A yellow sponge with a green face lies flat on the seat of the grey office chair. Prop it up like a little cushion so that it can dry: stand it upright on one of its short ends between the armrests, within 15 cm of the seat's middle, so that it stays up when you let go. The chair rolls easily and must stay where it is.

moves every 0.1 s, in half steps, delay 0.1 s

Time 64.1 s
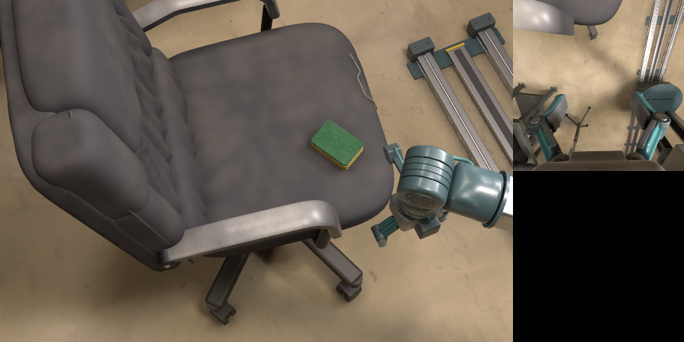C567 R534803349500600500593500537097e558750341

hold
R494492513497498499500
R486480531495494499500
R472470558491488496500
R461464581490484494500
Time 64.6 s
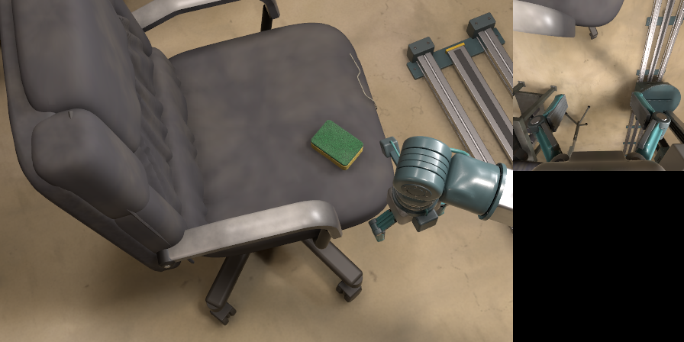C567 R532800353501600497591500540097e555748347

R453470597487480494500
R449482606486478492500
R450500608485478490500
R449518606485480490500
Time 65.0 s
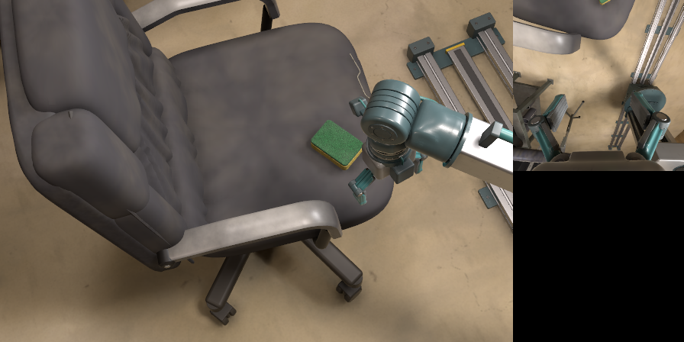C567 R523796371507599489586500552096e542744368

R451534603486480492500
R454548599488480491500
R455560593490480492500
R457572590490482492500
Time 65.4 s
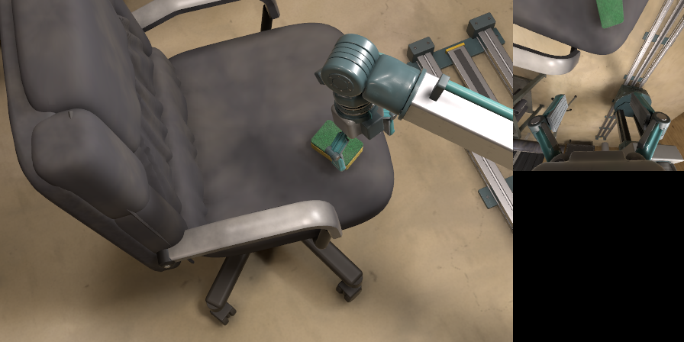C567 R515804389514597482579500562096e529752388

R461578583490484492500
R463584580490486492500
R465588574492486493500
R468592572493486492500
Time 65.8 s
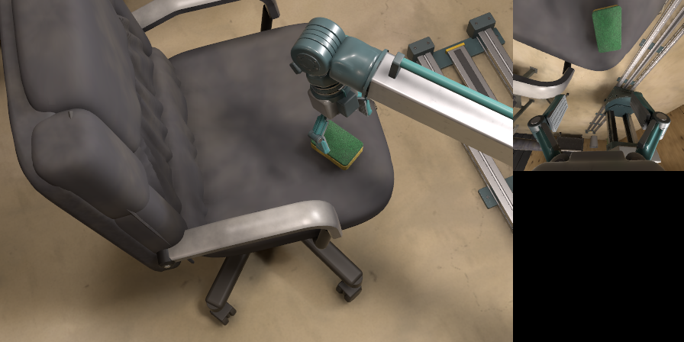C567 R508818404521595478572500569096e518766404

R469596569493486492500
R468598565494486494500
R472592556494488494500
R480576544497492495500
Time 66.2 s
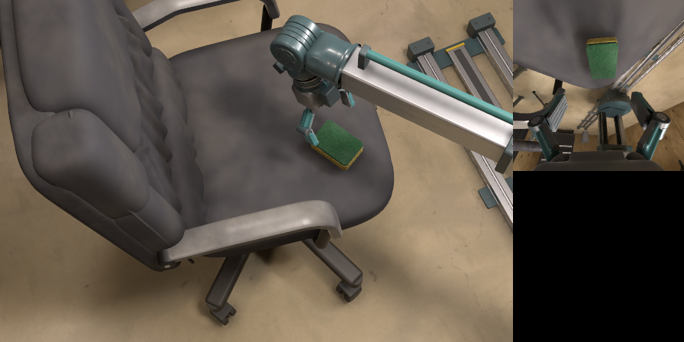C567 R503835415527593476566500575097e509782416

R487552529498494497500
R495526515
hold
hold
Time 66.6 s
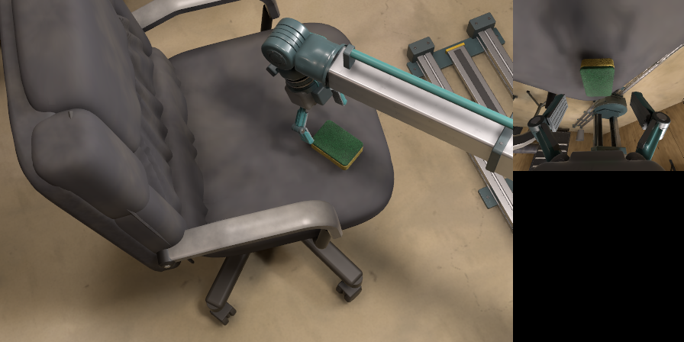C567 R501842419529593476564500577097e506788420

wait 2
R504528495498500497500
R508556490494500494500
R511574487492500491500
R512570488492500491488
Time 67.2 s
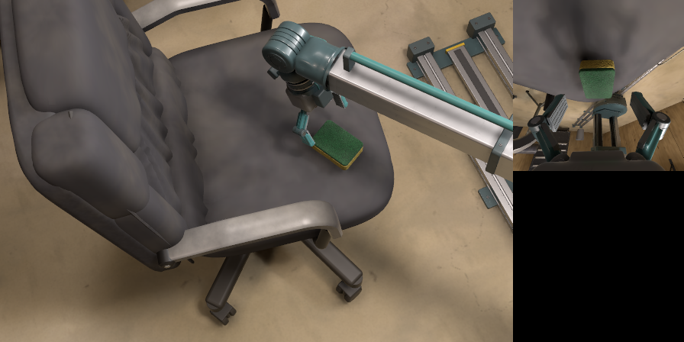C567 R502848418531592474564500577096e505796420

R510552489
R506538494497500495500
R502520496
R502508499
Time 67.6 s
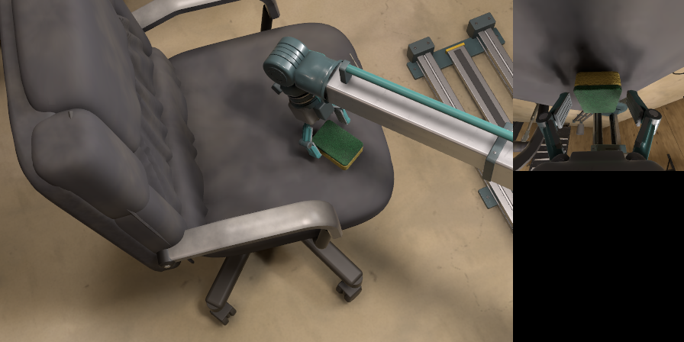C567 R504857416535589471564500577085e505804420

hold
R500500500500500500468
hold
R500500500
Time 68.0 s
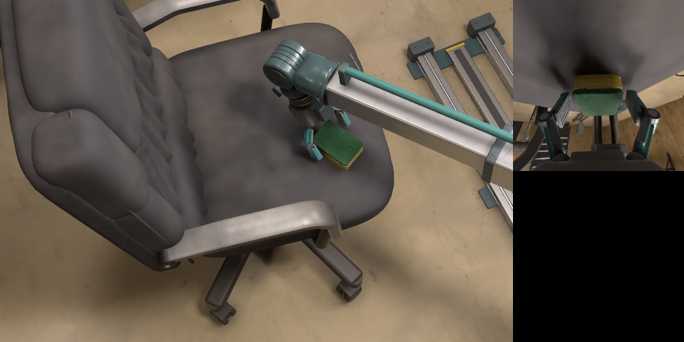C567 R504858416535589471564500577085e505804420

hold
hold
hold
hold
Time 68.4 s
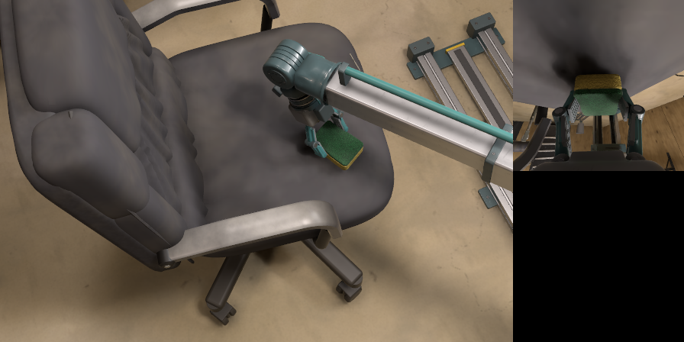C567 R504857416535589471564500577054e505804420

hold
R500502500
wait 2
R498488501505500509500
R498472504512500516500
R494454506520500526500
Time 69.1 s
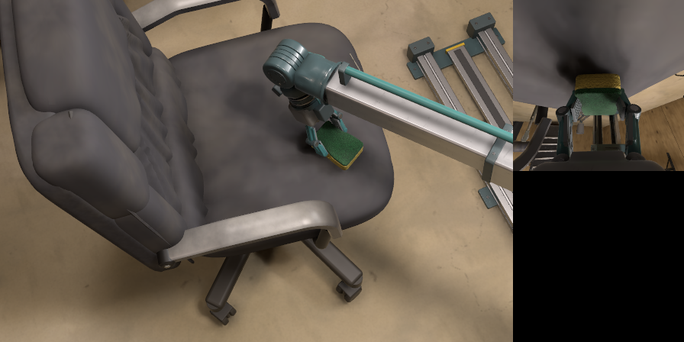C567 R503856416533590473564500577053e507801418

R490446511524500530500
R484450516529500534500
R480454521529500534500
R477466525530500536500
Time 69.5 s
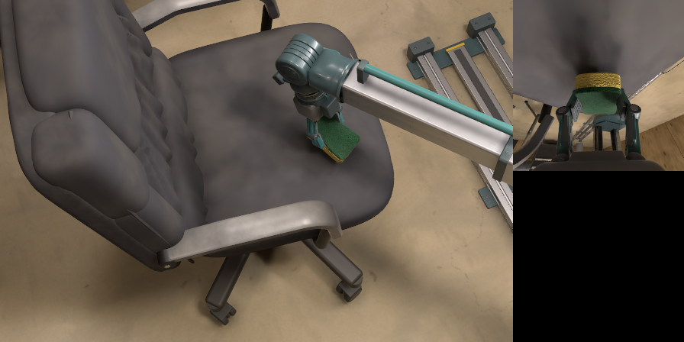C567 R501848419515598487564500577053e515789412

R475474529530500536500
R472480531530500536500
R470482532530502536500
R468484533529500534500
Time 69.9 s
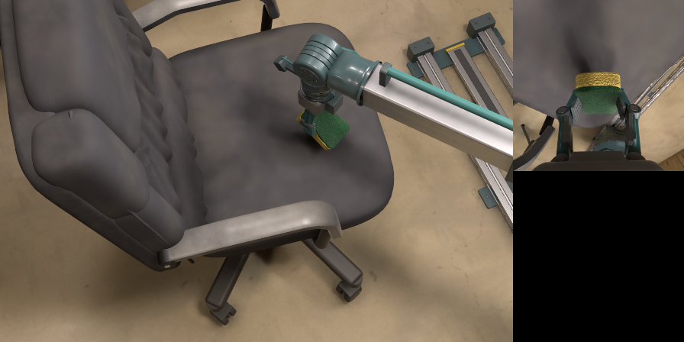C567 R497843424494600505564500577053e522785407

R467484535530500536500
R467488535530500536500
R467490535530500536500
R469492534530500536500
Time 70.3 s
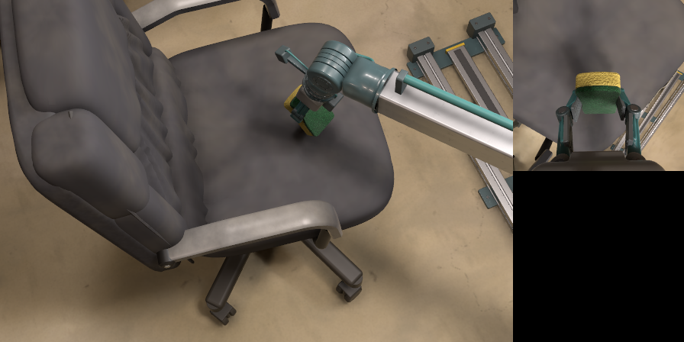C567 R491840430473594523564500577053e528787403

R469494534530500536500
R473498532530500536500
R473502530529500534500
R476506526529500534500
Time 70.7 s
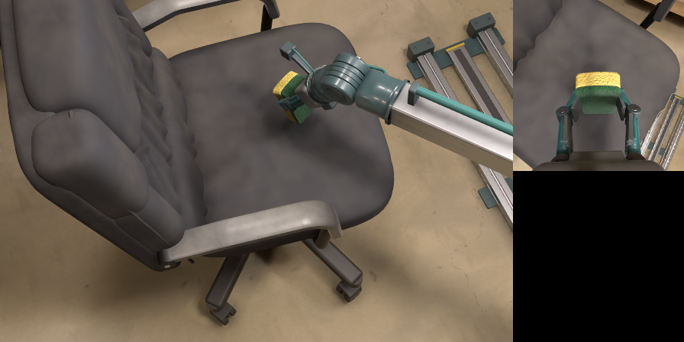C567 R485839436454580539564500577053e533793400

R478508522528500537500
R483510519530500536500
R486512515529500534500
R490508511524500530500
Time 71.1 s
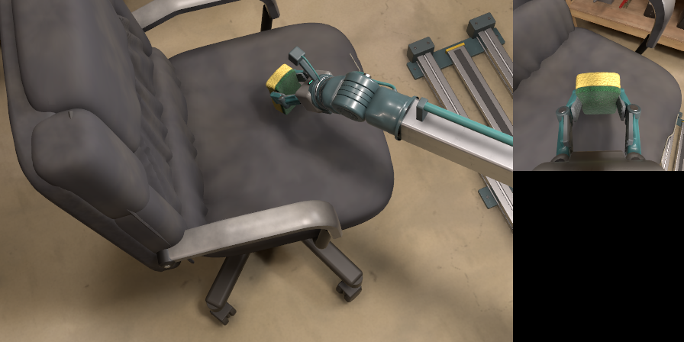C567 R482841440439561551565500576053e538805397

R493506504520500526500
hold
hold
R500500500
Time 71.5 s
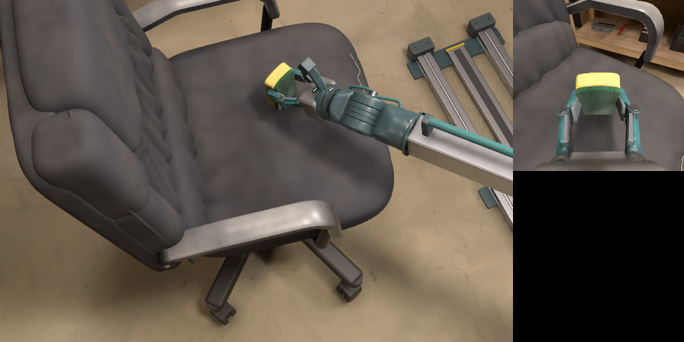C567 R481842441432546557564500576053e540812395

hold
hold
R500514500
R500526500
R500532500
